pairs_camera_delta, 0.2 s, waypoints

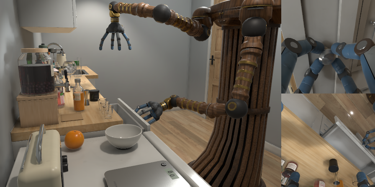R -184 -336 1660, 0 98 22, 34 20 -92, 195, tips 0 -110 179, 109 0 179, 0 109 179, -109 0 179. L -27 161 1420, -89 40 -24, -1 49 87, 27, tips 0 21 178, 23 0 178, 0 -26 178, -24 0 178. Camera 1261, 0 -98 -22

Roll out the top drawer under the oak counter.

R: position x=+1 y=+0 z=+0 rotation rx=+0.0 ry=+0.0 rz=+0.1 | L: position x=+43 y=-4 z=+15 rotation rx=-0.1 ry=-0.3 rz=-0.3 grip=-15 thumb thumb_x=+0 thumb_y=-31 thumb_z=-23 index index_x=-43 index_y=+0 index_z=-33 middle middle_x=+0 middle_y=+46 middle_z=-35 ring ring_x=+43 ring_y=+1 ring_z=-33
